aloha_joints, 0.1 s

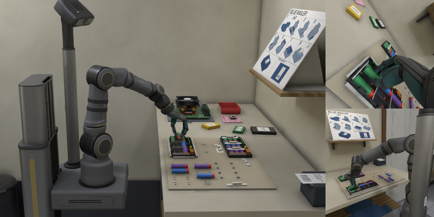R joints -45 -1 -2 117 -41 46 64, 402 214 52, 0 -11 -99, 100 1 -1, 12, tips 13 27 104, 21 51 106, 5 51 105. Torso joints 386. Base. Camera 264 -1561 668, 3 96 -27, 100 -3 1
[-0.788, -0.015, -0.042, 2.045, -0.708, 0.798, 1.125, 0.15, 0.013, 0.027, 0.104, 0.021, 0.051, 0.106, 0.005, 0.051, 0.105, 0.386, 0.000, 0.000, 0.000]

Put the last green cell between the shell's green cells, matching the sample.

[-0.791, -0.007, -0.038, 2.043, -0.720, 0.802, 1.153, 0.00, 0.015, 0.043, 0.099, 0.019, 0.042, 0.102, 0.005, 0.043, 0.102, 0.386, 0.000, 0.000, 0.000]
